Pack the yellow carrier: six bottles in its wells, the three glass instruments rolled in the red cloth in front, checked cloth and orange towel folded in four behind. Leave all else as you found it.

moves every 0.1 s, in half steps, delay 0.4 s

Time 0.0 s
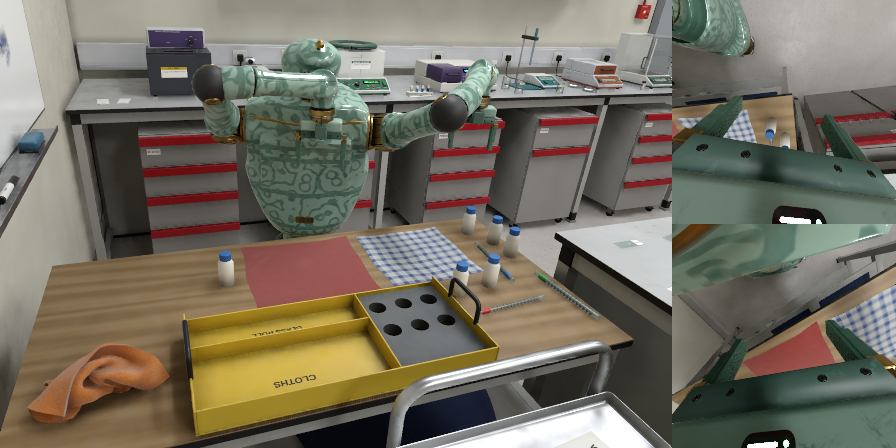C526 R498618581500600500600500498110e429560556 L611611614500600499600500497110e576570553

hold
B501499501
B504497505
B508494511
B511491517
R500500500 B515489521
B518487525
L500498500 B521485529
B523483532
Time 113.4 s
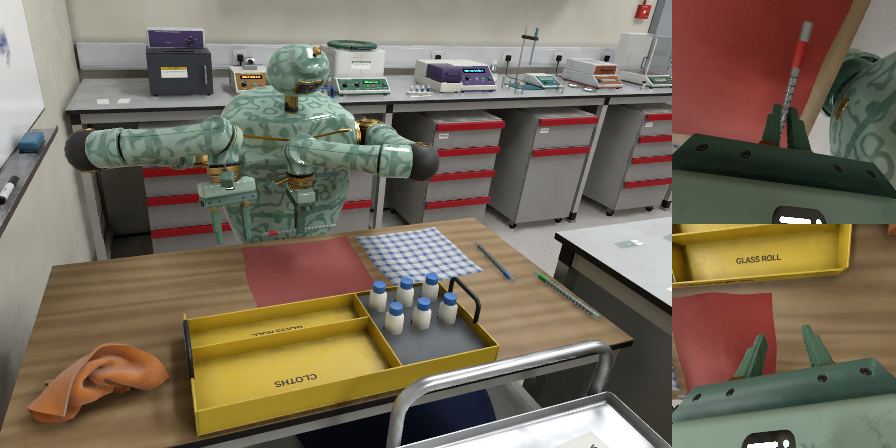C526 R454627480513596477412500452049e375586500 L485649537500600500469500595010e557594528

L493536504
L493534504
L493528504501500502500
L495520503
L499512502
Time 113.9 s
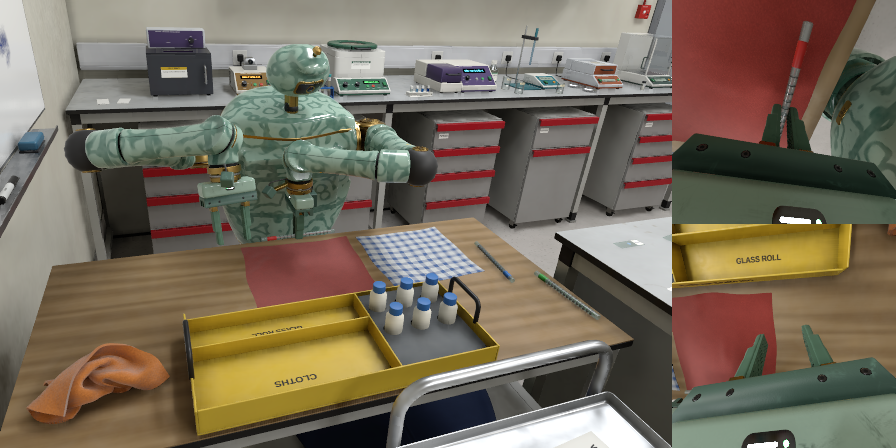C526 R454627480513596477412500452049e375586500 L484654538500600500469500595010e556597527

L498506501
hold
hold
L501498502
hold
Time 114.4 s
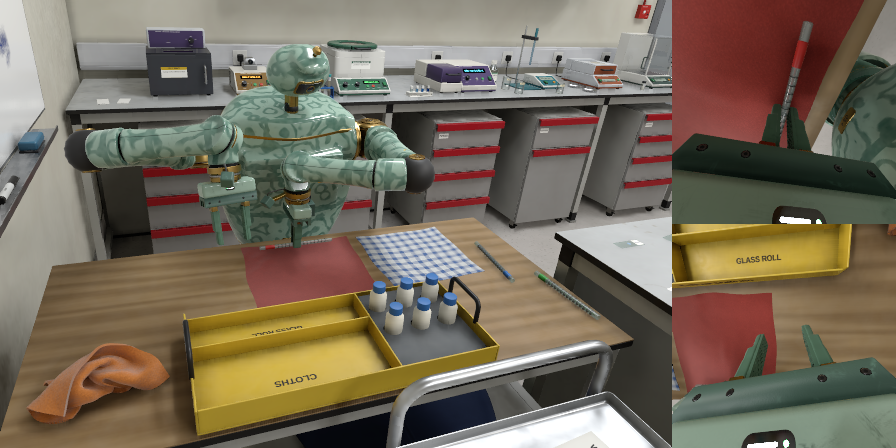C526 R454627480513596477412500452049e375586500 L483660538500600500469500595010e555601527

L501502502
L500504500
L500506500
L501504502
L501504502
L501504502
L499506502
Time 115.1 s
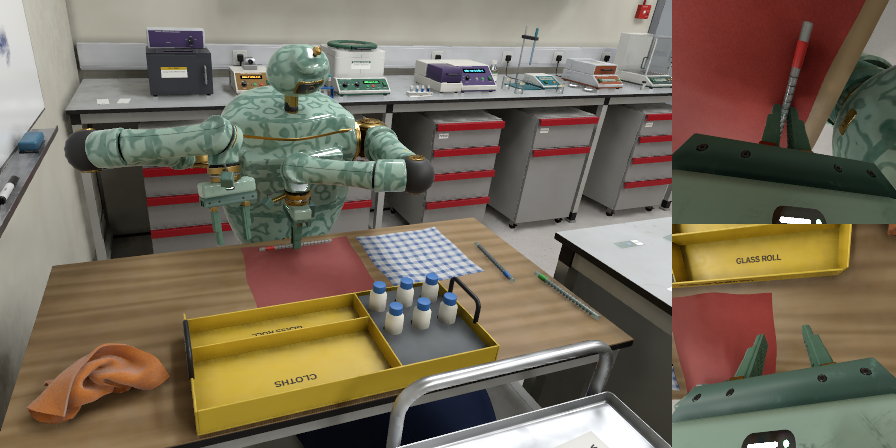C526 R454627480513596477412500452049e375586500 L483661538499600500469500595010e555602527

L499506502
L500506500
L500504500
L501504502
L501504502498500499500
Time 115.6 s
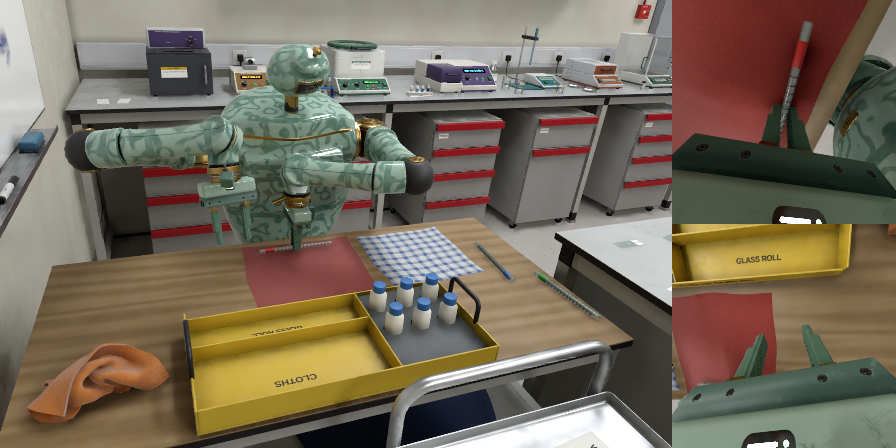C526 R454627480513596477412500452049e375586500 L483662538499600500469500595010e555603527

hold
L501500502500500500500
hold
hold
hold
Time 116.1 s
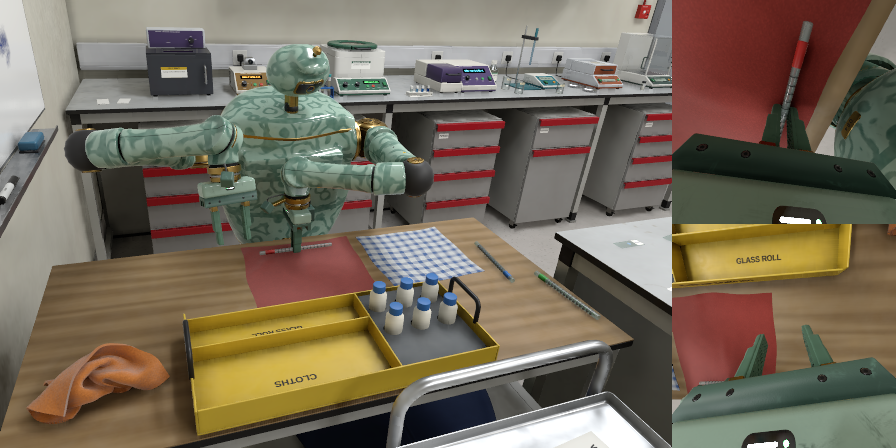C526 R454627480513596477412500452049e375586500 L483663538500600499469501595010e555603526

L498500501
hold
L500500500500500500506
hold
hold
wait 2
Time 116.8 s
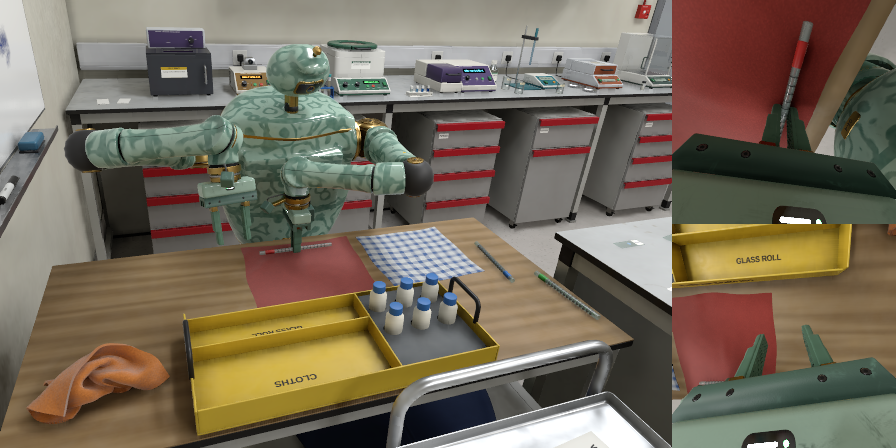C526 R454627480513596477412500452049e375586500 L483663538500600500469500595010e555603526

hold
L499476502
L502452501
L520438497500494500500
L542438493500488500503
L565456489501482502500
L581476487499478502500
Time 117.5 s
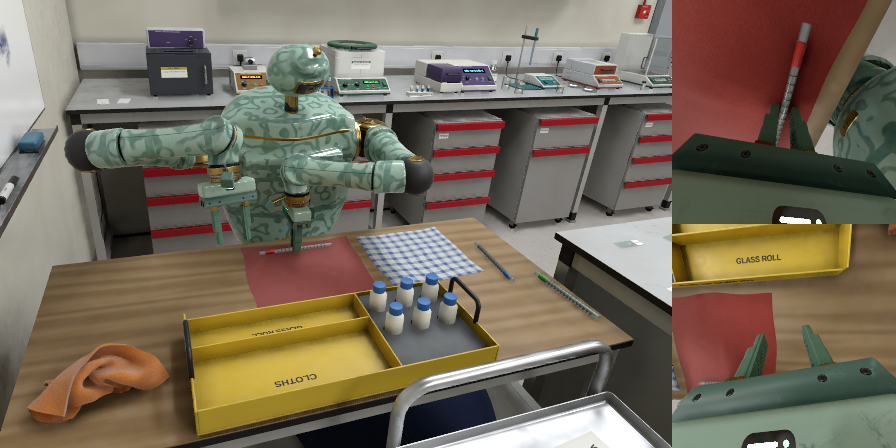C526 R454627480513596477412500452049e375586500 L483660538500600500469500595016e555602526

L592488486499474502500
L593490486498474501504
L591490484498474501500
L591490484498474501500
L592490486498474501500
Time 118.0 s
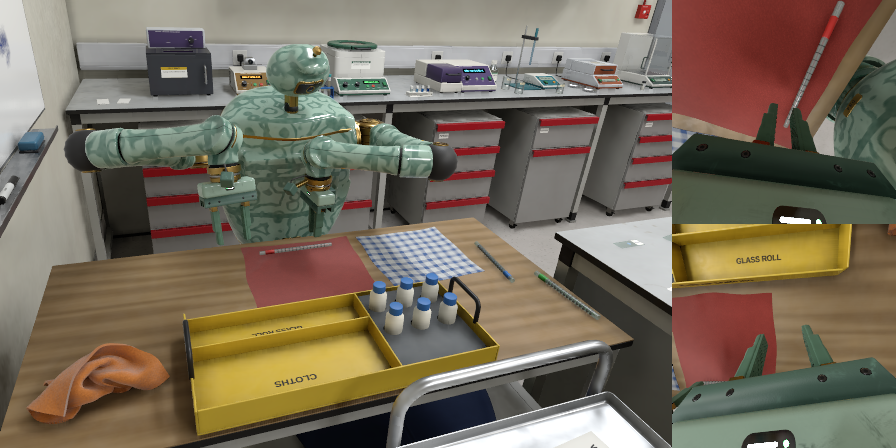C526 R454627480513596477412501452049e375586500 L498649536498600499455500589019e569595533

L592490486498474501503
L591490484498476501500
L591490484499476502500
L592488486499474502500
L592488486498474501504
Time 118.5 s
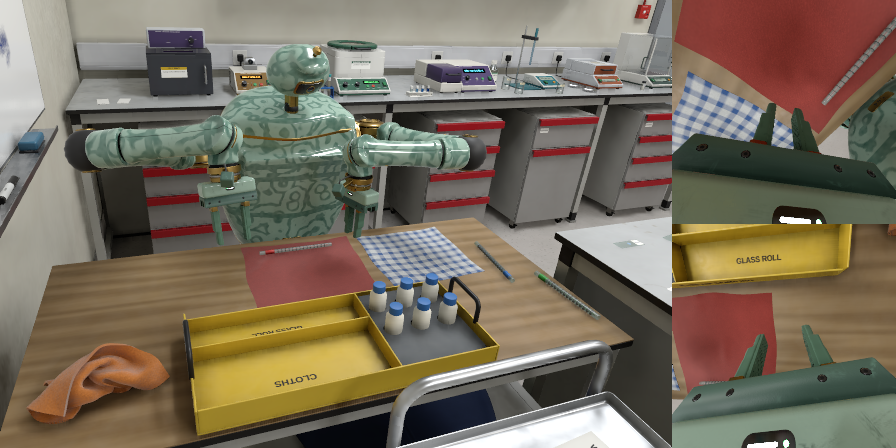C526 R454627480513596477412501452049e375586500 L522646531497600496435501576026e592595552

L592492488498474501500
L593496490496472501500
L593500499496470499500
L592504505496468499500
L593508507498466499500
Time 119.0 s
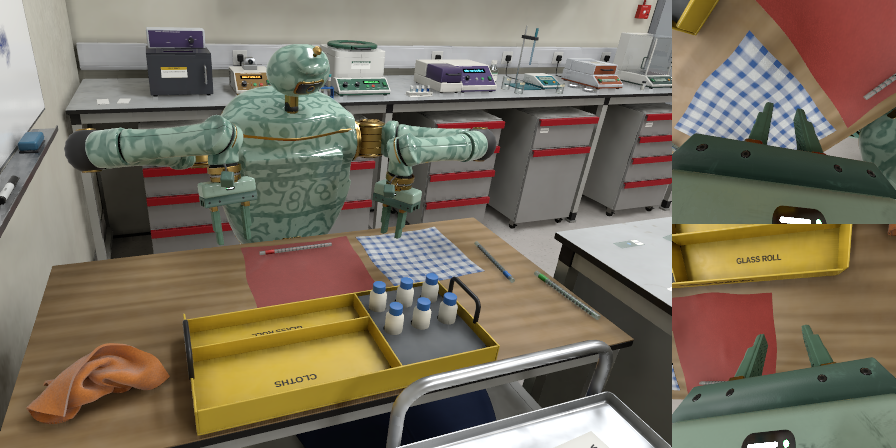C526 R454627480513596477412501452049e375586500 L546644527495600494420499559030e605595574

L593512509498466499500
L592512511496466499500
L592510511496466499500
L592510513496466499500
L592512511496466499500
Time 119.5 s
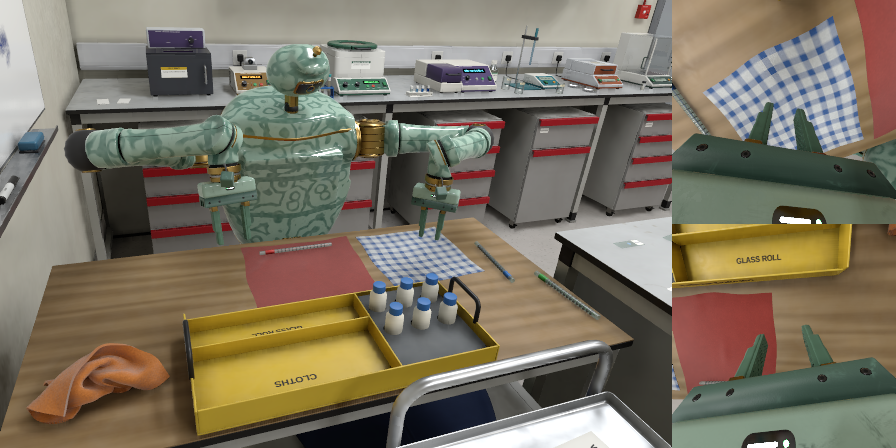C526 R454627480513596477412501452049e375586500 L571645527496599490406500534030e610598593

L592510511496466499500
L590510512498468499500
L579508510498472499500
L564506508498476499500
L547504506498482499500
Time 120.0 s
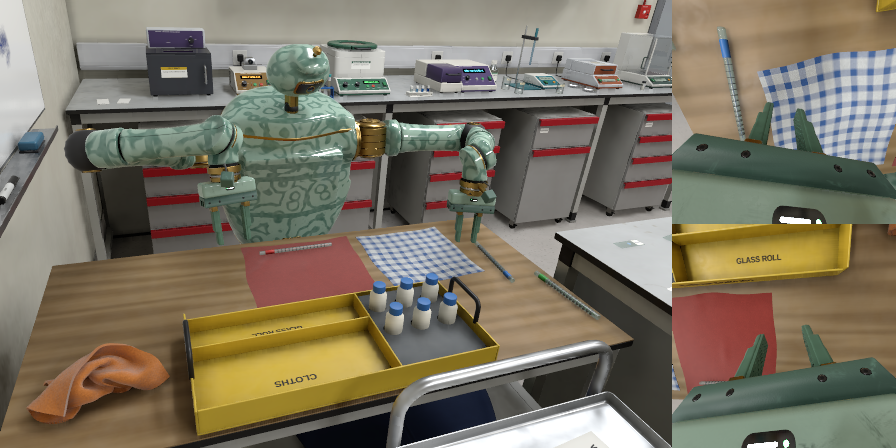C526 R454627480513596477412501452049e375586500 L595648530500599485400500503030e610601608

L532504504498488499500
L515500502
L504498501
L501498502500500500500
hold
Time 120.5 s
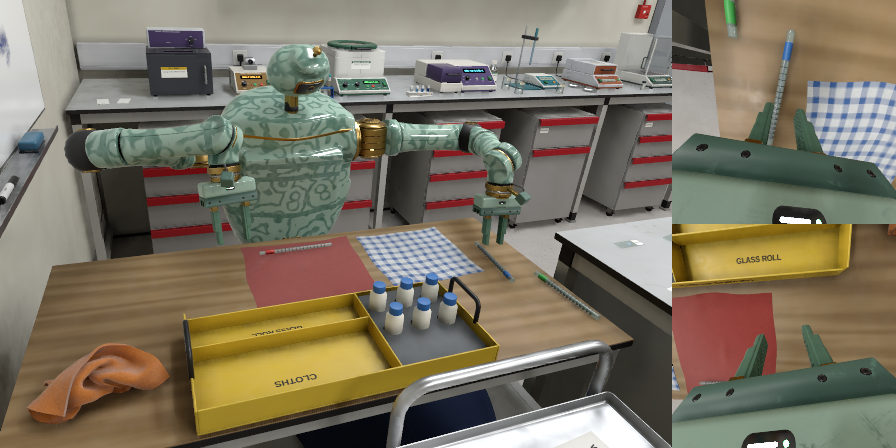C526 R454627480513596477412500452049e375586500 L613650532503599483402500481030e610602613

L500502500
L501518496
L502536491500500500497
L504546491500502500500
L504544493
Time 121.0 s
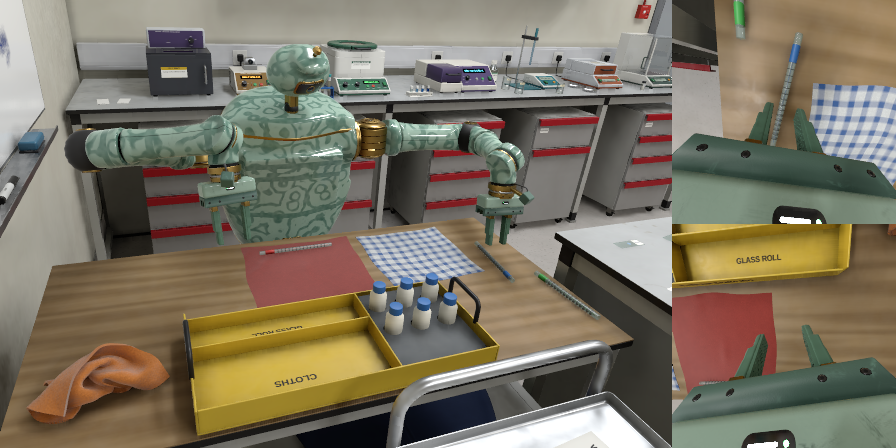C526 R454627480513596477412500452049e375586500 L614650532503598483402500480030e610602614

L501528496
hold
hold
hold
hold
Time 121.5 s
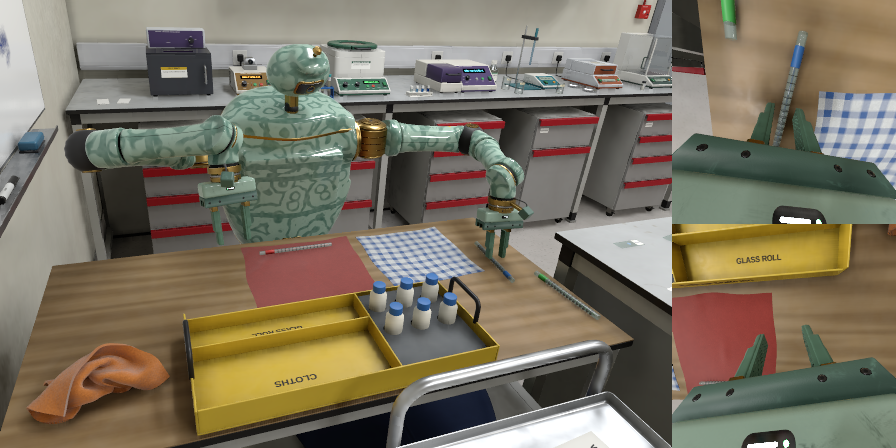C526 R454627480513596477412500452049e375586500 L615660530503599483402500481027e610603612

hold
L501500502
L501504502
L500508500
L500508500
L500508500
L501508502
L501508502
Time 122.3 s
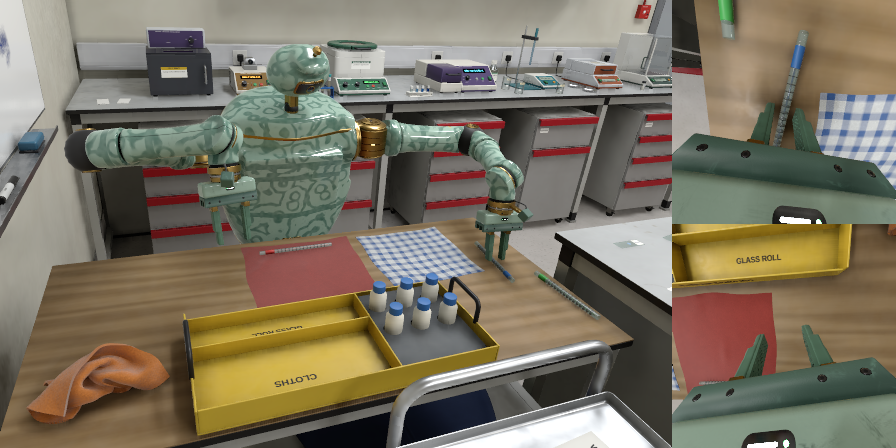C526 R454627480513596477412500452049e375586500 L615661530503599483402500481027e610604612

L501508502
L500510500
L500498500
hold
hold
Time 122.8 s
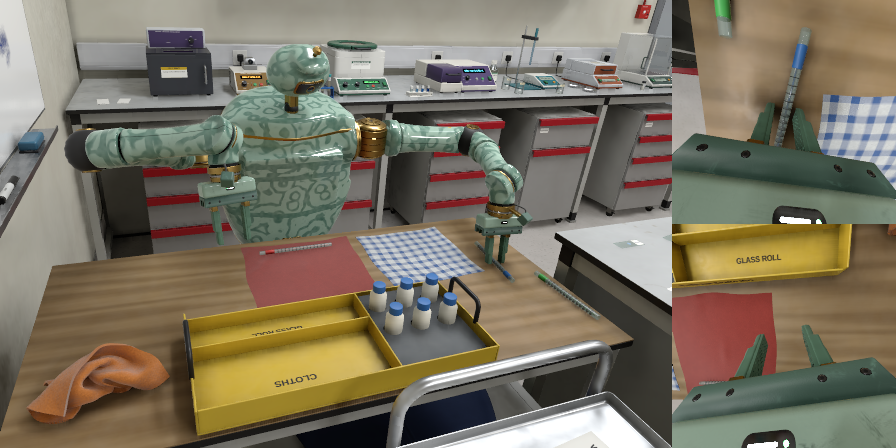C526 R454627480513596477412500452049e375586500 L615663529503599483402500481027e610604612

hold
L499500502
hold
L498498501500500500497
hold
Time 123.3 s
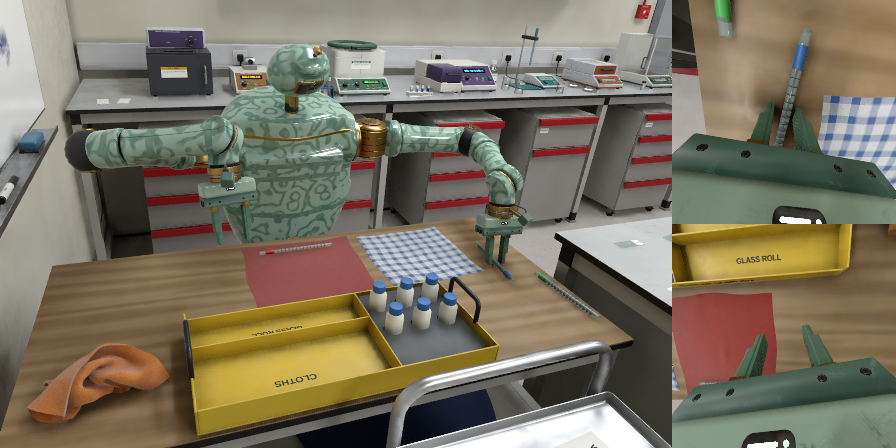C526 R454627480513596477412500452049e375586500 L615663529503599483402500481027e610604612

L500498500500500500497
hold
L501500502500500500497
hold
L498500501500500500497
hold
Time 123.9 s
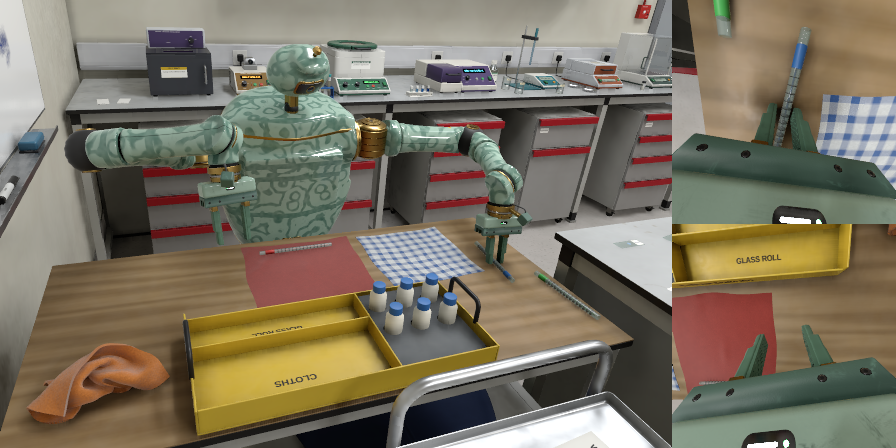C526 R454627480513596477412500452049e375586500 L615663529503599483402500481021e610604612

L498498501500500500497
hold
L500498500500500500497
hold
hold
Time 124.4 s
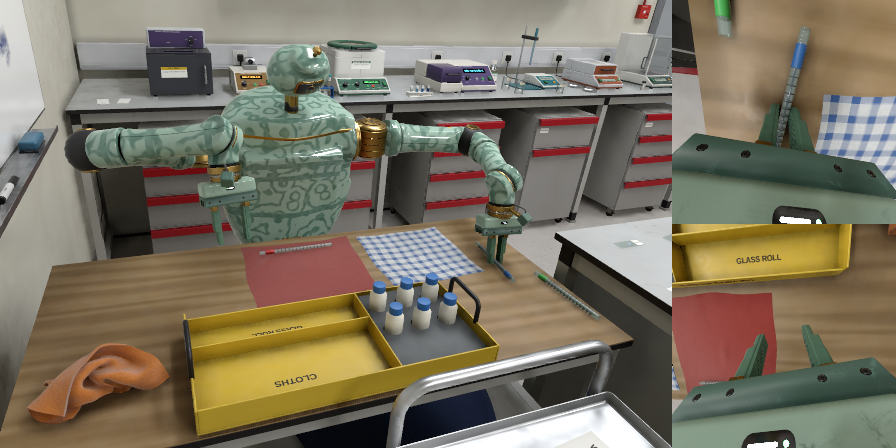C526 R454627480513596477412500452049e375586500 L615663529503599483402500481015e610604612

hold
hold
L501500502
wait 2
L496476501
L491452498498502499500
L478440495498506499500
L462442496500514500500
L438460493500522500500
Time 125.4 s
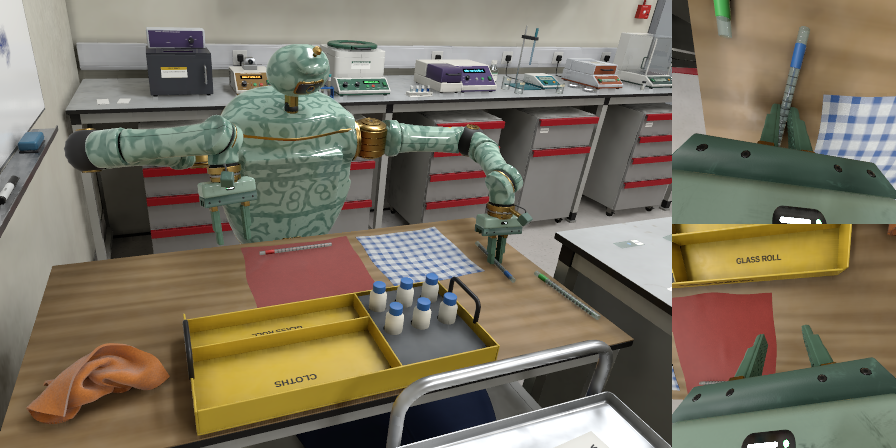C526 R454627480513596477412500452049e375586500 L615663529503599483402500481012e610604612

L421480492500530500500
L413492492501534502500
L413494492501536502500
L413494492501534502500
L411494492500534500500
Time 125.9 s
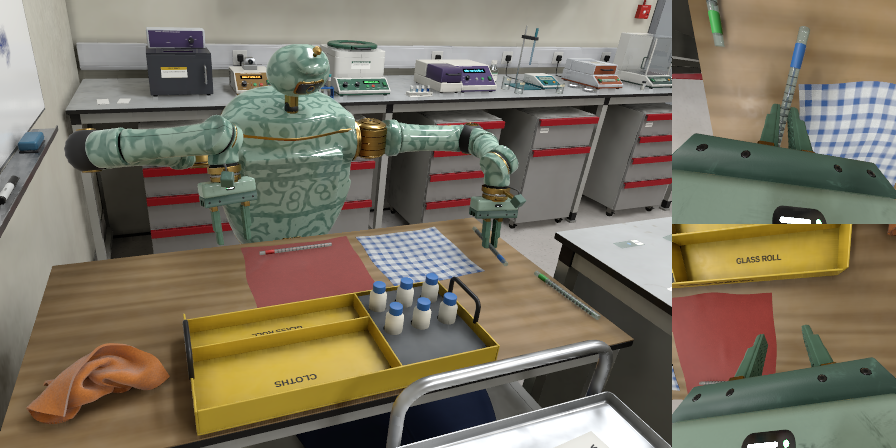C526 R454627480513596477412500452049e375586500 L607650528502598482400501490012e610602611

L411494490500534500500
L411494492501534502500e501492458
L413494492501534502500
L411494492499534502500
L408496497499534502500
